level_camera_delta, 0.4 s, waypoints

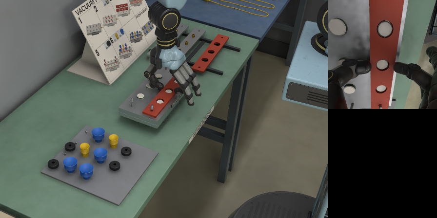R 72 1074 1467, 11 99 -5, 89 -12 -44, 40, tips 0 -33 159, 30 95 176, 0 31 161, -30 95 176. Base. Camera 1144, 3 62 78, 100 -5 0

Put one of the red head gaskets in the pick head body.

R500497500500500500505t500497500i500507497m500503500r500507496 B500500500
